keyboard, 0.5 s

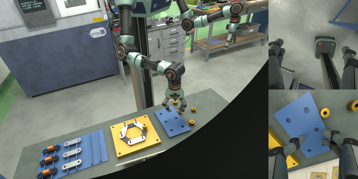R 134 603 622, 0 100 0, 99 0 -12, 39, tips 0 -28 145, 12 27 147, -12 28 147. L 603 470 1068, 0 100 0, -65 0 -76, 126, tips 0 75 145, 12 -74 147, -12 -74 147. Base. Camera 680, -8 58 81, 99 14 0

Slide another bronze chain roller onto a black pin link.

R> d96 f12 w39 q4 L> w1
